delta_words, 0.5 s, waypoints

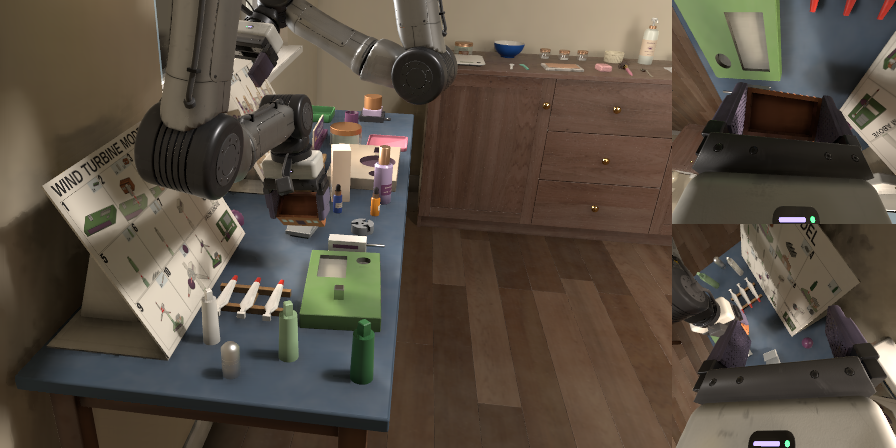R -183 248 1171, -40 65 -65, -85 0 53, 94. L -54 454 1013, 12 99 6, -96 10 25, 80. Base. Camera 581, 1 43 90, 100 -3 0

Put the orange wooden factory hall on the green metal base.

R right 0 L right 20 up 4 near 7 tipnear 6 ccw 19 tipright 9 close 10 B500500500
